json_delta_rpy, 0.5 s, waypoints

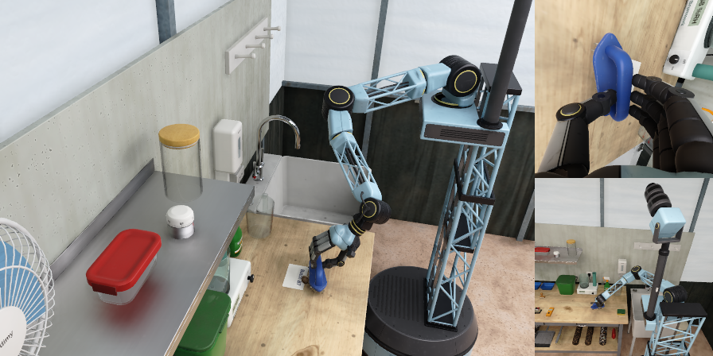R 470 644 87, 60 17 -78, 76 19 62, 19, tips 0 -22 175, 30 20 178, 0 20 178, -30 20 178. Camera 338 2002 1238, 20 -83 -51, -97 -25 2

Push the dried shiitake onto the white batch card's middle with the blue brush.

{"arm": {"position": {"x": 26.8, "y": 6.4, "z": 9.1}, "rotation": {"roll": 0.1, "pitch": 0.0, "yaw": -16.2}, "grip": 0.03, "thumb": {"thumb_x": 0.0, "thumb_y": 15.0, "thumb_z": -5.5}, "index": {"index_x": 0.0, "index_y": -10.8, "index_z": -3.9}, "middle": {"middle_x": 0.0, "middle_y": -9.3, "middle_z": -2.9}, "ring": {"ring_x": 0.0, "ring_y": -9.9, "ring_z": -3.9}}}
